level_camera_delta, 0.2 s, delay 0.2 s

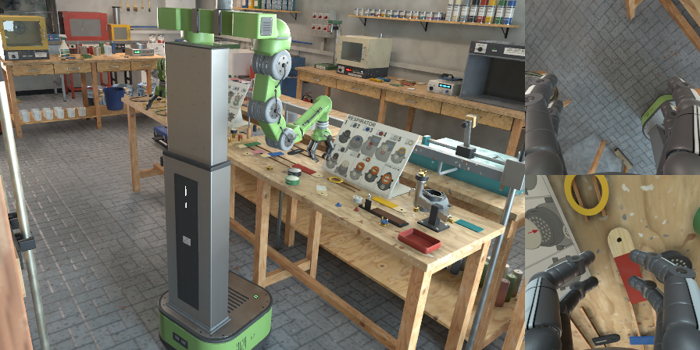R 303 663 1949, 5 100 4, -93 6 -37, 40, tips 18 -28 147, 18 28 147, -18 28 146, -18 -27 146. L -506 547 2268, -17 95 26, 97 21 -11, 126, tips 18 74 147, 18 -74 147, -18 -74 147, -18 74 147. Base. Camera 1574, 2 37 93, 100 -5 0

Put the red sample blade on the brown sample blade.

R461510521494465505501t500500500i500500500m500500500r500500500 L500500500 B500500500
